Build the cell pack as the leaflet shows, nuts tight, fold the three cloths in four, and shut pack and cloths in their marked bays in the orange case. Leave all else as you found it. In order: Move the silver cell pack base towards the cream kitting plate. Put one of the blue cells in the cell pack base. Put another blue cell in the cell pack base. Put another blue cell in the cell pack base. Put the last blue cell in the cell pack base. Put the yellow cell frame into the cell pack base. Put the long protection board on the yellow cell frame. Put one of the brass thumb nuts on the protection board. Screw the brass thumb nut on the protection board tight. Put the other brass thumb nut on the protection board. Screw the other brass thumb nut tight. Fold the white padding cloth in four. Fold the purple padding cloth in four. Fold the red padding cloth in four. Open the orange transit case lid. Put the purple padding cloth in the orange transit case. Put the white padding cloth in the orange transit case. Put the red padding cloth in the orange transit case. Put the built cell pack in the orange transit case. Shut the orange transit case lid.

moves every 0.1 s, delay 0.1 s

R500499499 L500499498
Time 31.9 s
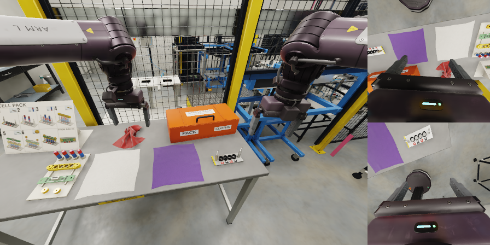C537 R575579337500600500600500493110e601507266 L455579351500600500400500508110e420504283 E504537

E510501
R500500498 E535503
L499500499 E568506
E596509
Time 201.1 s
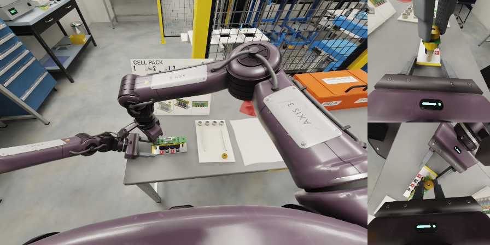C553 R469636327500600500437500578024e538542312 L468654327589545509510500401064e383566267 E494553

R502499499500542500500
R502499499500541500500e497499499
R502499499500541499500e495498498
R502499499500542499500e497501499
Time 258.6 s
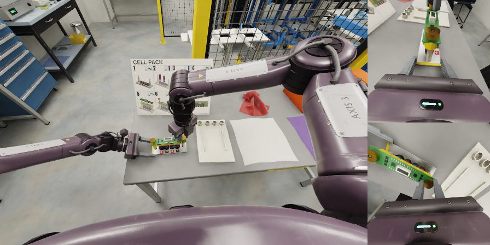C553 R503636330500600500582500557024e570540314 L468654326589545509510500401064e383565267 E494553

R502499499500514500500
hold
hold
R502499499500500500513
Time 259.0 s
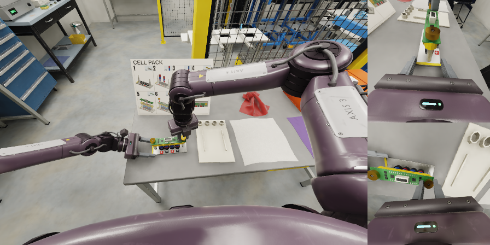C553 R503636330500600500594500535024e570541314 L468654327589545509510500401064e383565267 E494553

hold
hold
hold
hold
hold
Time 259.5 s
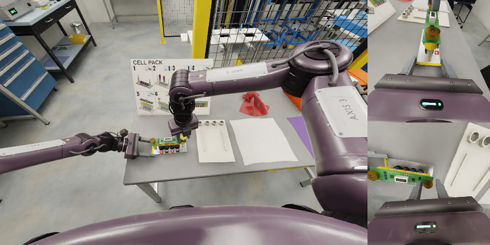C553 R503636330500600500594500534037e570541314 L468654327589545509510500401064e383566267 E494553

hold
hold
R501499499500489500500
R501499499500477500500
R501499498500465501500e496490499
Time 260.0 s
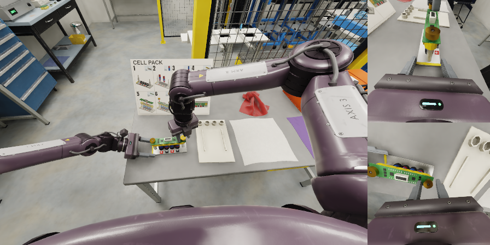C553 R503636330501600500589500545037e570541314 L468654327589545509510500401064e383566267 E494553

R500499498500455501500
R501499499500450500500
R501500499500450500500
R501499499500450500500e494488498
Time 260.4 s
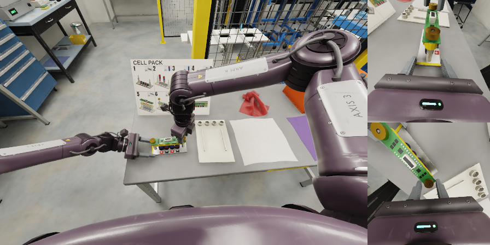C553 R503636330500600500540500592037e569537314 L468654327589545509510500401064e383566268 E494553

R501499499501450500500
R501499499500450500500e493486497
R501499499500450500500
R501499499500450501500
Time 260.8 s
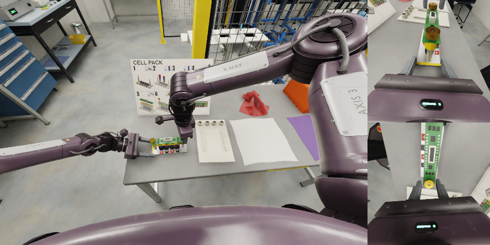C553 R503636330500600500456500590037e565529312 L468654327589545509510500401064e383566267 E494553

R501500499500450501500e492487496
R501500499500450500500
R501499499501451500500
R501499499500451500500
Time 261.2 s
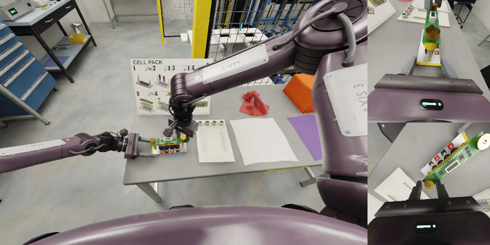C553 R503636330500600500410500543037e563525311 L468654327589545509510500401064e383565267 E494553

R501499499500450500500e494494498
R501499499500450500500e497497499
R501499499500450501500e499501501
R501499499500450500500e501504502
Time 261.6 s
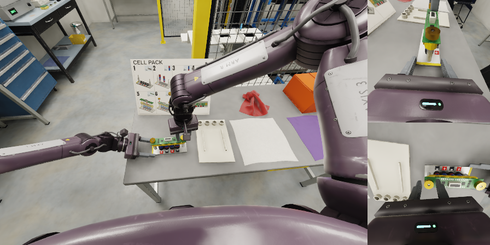C553 R503636330500600500405500469037e561521310 L468654327589545509510500401064e383566267 E494553

R502499499500450500500
R501500499500450500500e498500500
R501499499500450500500
R501500499500450500500e500503501
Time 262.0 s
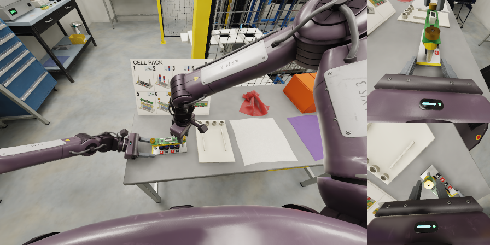C553 R503636330501600500462500407037e560521309 L468654327589545509510500401064e383566267 E494553

R501499499500450501500e501505502
R502500499500450500500e500502501
R501499500500450500500e497499500
R501499499500450500500e498500500
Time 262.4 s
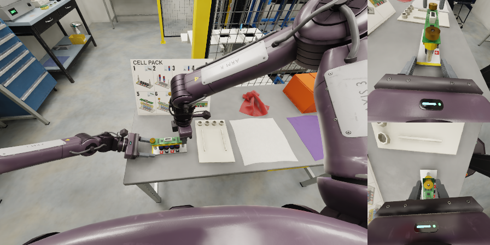C553 R503636330500600500528500404037e561521310 L468654327589545509510500401064e383566267 E494553

R501499499500450500500e500502501
R501500499500450500500e498500500
R501500499500452500500
R501499499500461500500
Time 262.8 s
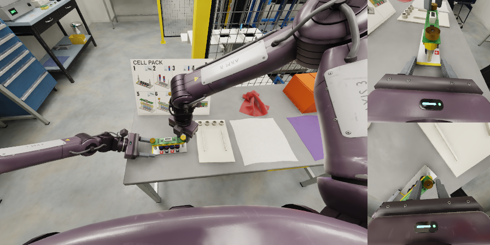C553 R503636330500600500587500450037e560521309 L468654327589545509510500401064e383566267 E494553

R501499499500472500500
R501499499500485500500
hold
hold
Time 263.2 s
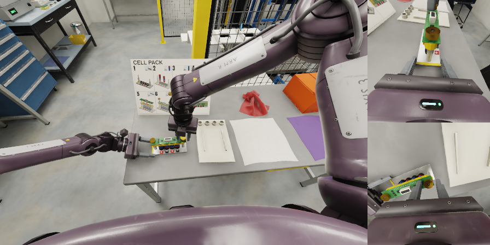C553 R503636330500600500599500484037e558518308 L468654327589545509510500401064e383566267 E494553

R502500499500501500464
hold
hold
R501499499
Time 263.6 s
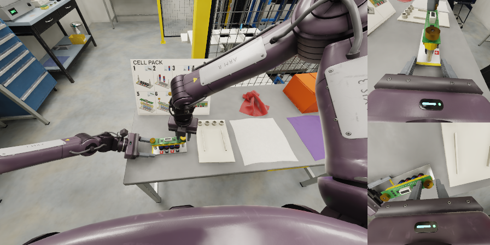C553 R503636330500600500599500483037e558518308 L468654327589545509510500401064e383566267 E494553

hold
hold
hold
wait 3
R502499499500510500500
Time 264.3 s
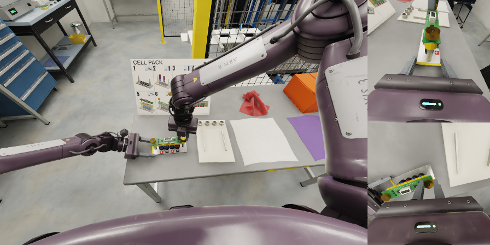C553 R503636330500600500599500483024e558518308 L468654327589545509510500401064e383566267 E494553

R502499499500522500500
R502499499500533500500
R502499499500542500500
R502499499500547500500
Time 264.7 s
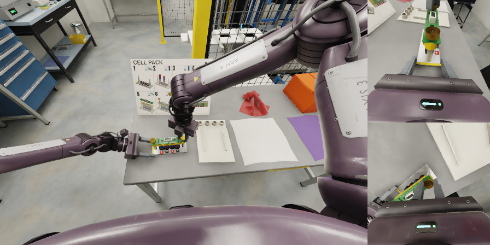C553 R503636330500600500580500440024e561522310 L468654326589545509510500401064e383565267 E494553

R502499499500548500500
R502499499500547500500
R502499499500547500500
R502499499500548500500
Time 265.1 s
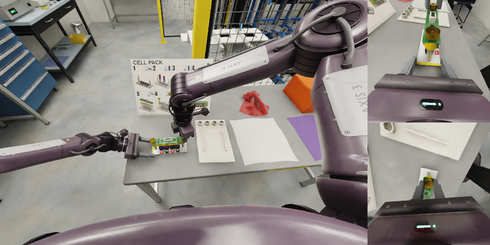C553 R503636330500600500530500405024e564526311 L468654326589545509510500401064e383565267 E494553

R502499499500548500500
R502499499500547500500
R502499498500547500500e503509502
R502499498500548500500
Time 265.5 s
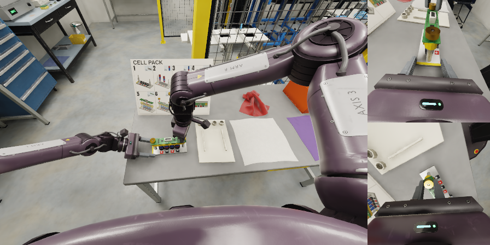C553 R503636330500600500451500413024e567533313 L468654326589545509510500400064e383565267 E494553

R502499498500548500500
R502499499500547500500
R501499499500547500500
R501499499500548500500e499505501
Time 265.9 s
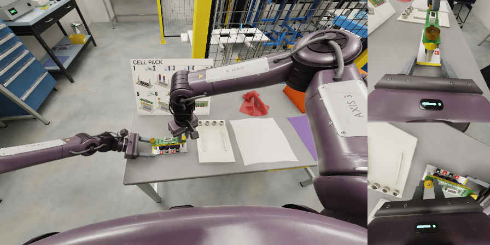C553 R503636330500600500409500458024e569537314 L468654326589545509510500400064e383565267 E494553

R501499499500547500500e498498500
R501499499500547500500
R501499499500547500500e498500500
R502499499500547500500
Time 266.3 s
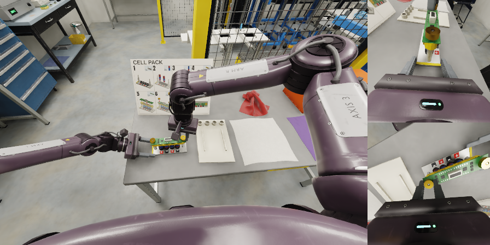C553 R503636330500600500404500530024e570539314 L468654326589545509510500401064e383565267 E494553

R502499499500546500500e499499500
R502499499500547500500e498497500
R501499499500547500500
R501498499500547500500e498502501
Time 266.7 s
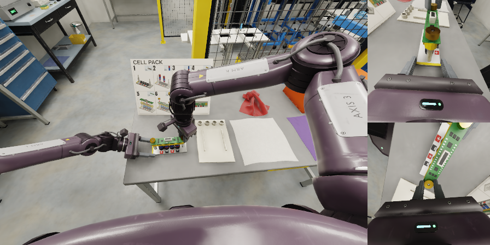C553 R503636330500600500447500585024e570538314 L468654326589545509510500401064e383565267 E494553

R502498499500547500500e498498500
R501499498500547500500e498498500
R501498498500546500500e498499500
R501498498500546500500e498500500
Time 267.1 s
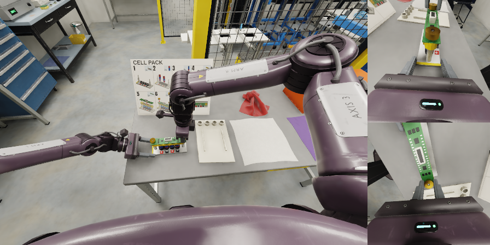C553 R503636330500600500516500599024e570539314 L468654326589545509510500401064e383566267 E494553

R502498499500547500500e498498500
R502498499500547500500
R502498499500545500500e501507501
R502499499500537500500
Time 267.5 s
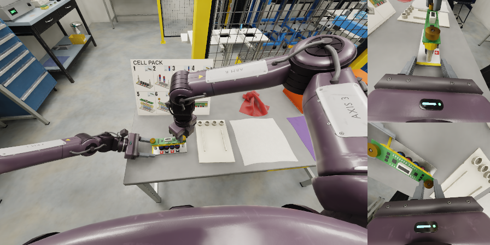C553 R503636330500600500577500564024e570539314 L468654326589545509510500401064e383566267 E494553

R502498499500527500500
R502498499500514500500
hold
R501498499500501500500
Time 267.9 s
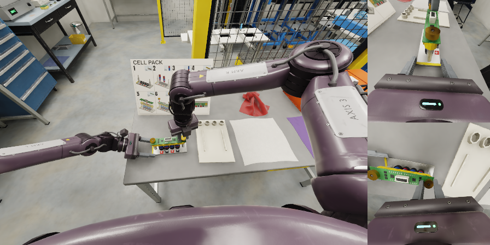C553 R503636330500600500594500535024e570541314 L468654326589545509510500401064e383565267 E494553

hold
hold
R502498498500499500513
hold
hold
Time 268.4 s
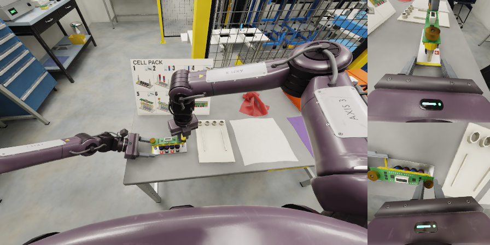C553 R503636330500600500594500535024e570542314 L468654326589545509510500401064e383565267 E494553

R501498499
hold
hold
hold
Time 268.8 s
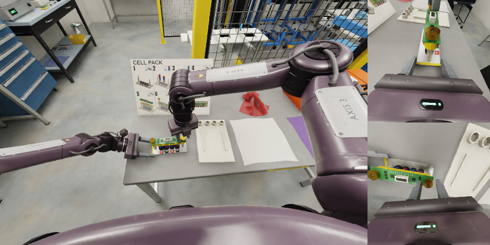C553 R503635330500600500594500535037e570541314 L468654327589545509510500401064e383566267 E494553

hold
R501500499500490500500
R501500499500477500500
R501499499500465500500e497490499
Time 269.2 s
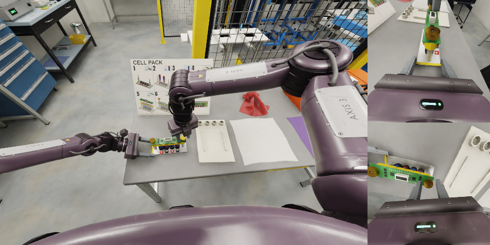C553 R503636330501600500586500550037e570541314 L468654327589545509510500401064e383566267 E494553

R501499499500456501500
R501499499500451500500
R501499499500450500500e494486498
R501499499500451500500
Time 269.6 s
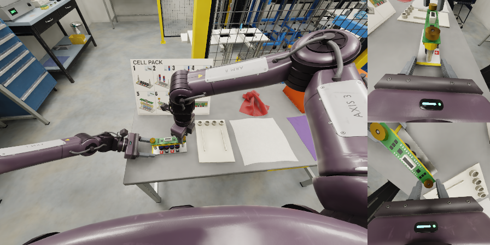C553 R503636330500600500541500591037e569537314 L468654327589545509510500401064e383566267 E494553

R501499499500451500500
R501499499500451500500
R501499499500450501500e493487497
R501499499500450501500
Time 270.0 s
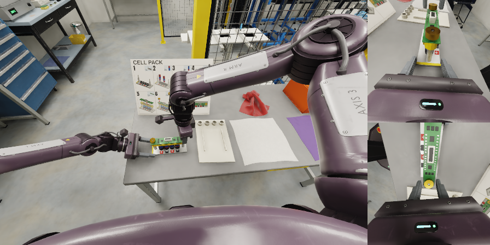C553 R503636330500600500467500594037e566531313 L468654327589545509510500401064e383566267 E494553

R501499499501451500500
R501500498500451500500e490487496
R501499499500450500500
R501499500500451500500
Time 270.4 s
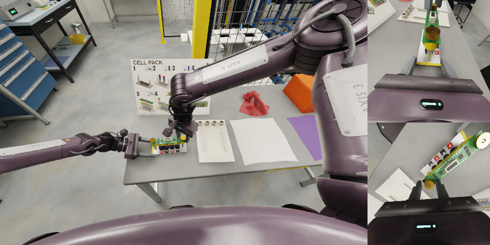C553 R503636330500600500411500545037e563525311 L468654327589545509510500401064e383566267 E494553

R501499499500451500500e496496499
R502499499500450501500
R501500499500450501500e499500500
R501500499500451500500e498501500
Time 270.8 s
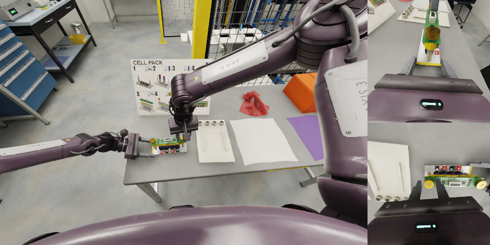C553 R503636330500600500404500471037e561522310 L468654327589545509510500401064e383566267 E494553

R501499499500451500500e499502501
R501499499500450500500e500504502
R501499499500452500500
R501499499500461501500
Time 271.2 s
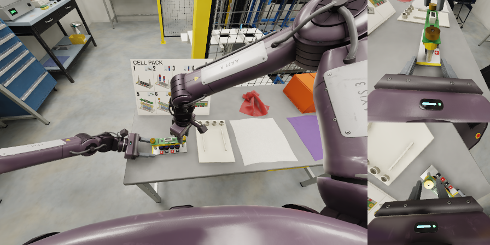C553 R503636330500600499458500409037e560521310 L468654327589545509510500401064e383566267 E494553

R501499499500472501500e500501500
R501500499500486500500
hold
hold
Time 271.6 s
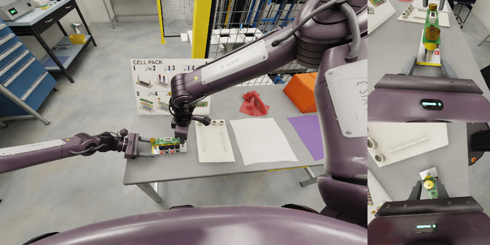C553 R503635330500600499483499401037e560521309 L468654327589545509510500401064e383565267 E494553

R501499498501500500500
hold
R501499499500500500500
hold
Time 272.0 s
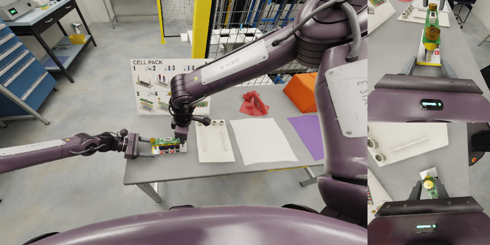C553 R503635330500600500483500401037e560521309 L468654327589545509510500401064e383565267 E494553

hold
R501500499500500500464
hold
hold
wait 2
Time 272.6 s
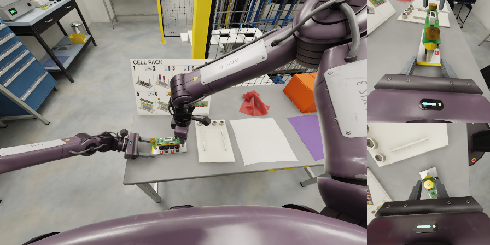C553 R503635330500600500483500401030e560521309 L468654327589545509510500401064e383565267 E494553

hold
hold
hold
R501499499500508500500
R501499499500517500500
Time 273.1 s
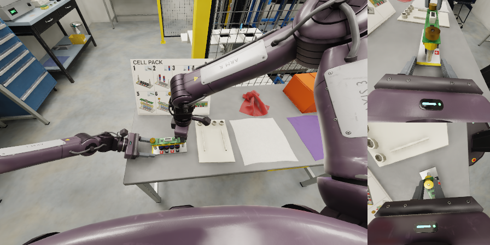C553 R503635330500600500482500402024e560521309 L468654327589545509510500401064e383565267 E494553

R501499499500526500500
R501499499500533501500
R501499499500536500500
R501499499500536500500
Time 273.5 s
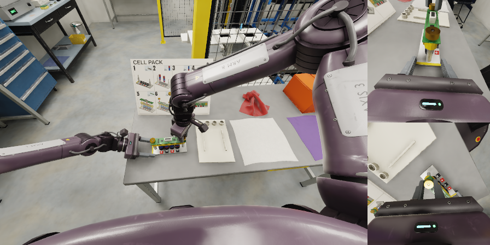C553 R503635330500600500442500418024e563524311 L468654326589545509510500401064e383565267 E494553

R502499499500536500500
R502499499500536500500
R502499499500536500500
R502499499500536500500e503507502
